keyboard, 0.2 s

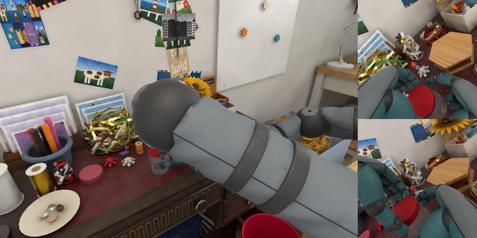R -79 436 550, -94 33 12, 12 0 99, 73, tips 15 3 124, 24 91 126, 6 91 125, -10 40 66, -21 39 60. L -84 396 550, 0 100 0, 35 0 -94, 70, tips 15 -4 125, 21 -89 126, 4 -88 125, -12 -89 122, -27 -90 109. Camera 482, -2 48 88, 100 5 0

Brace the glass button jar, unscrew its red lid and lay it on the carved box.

R> x9 thumb 0 5 0 index 0 -3 0 middle 0 -4 0 L> x6 thumb 0 -2 0 index 0 2 0 middle 0 4 0 ring 0 4 0 little 0 6 0
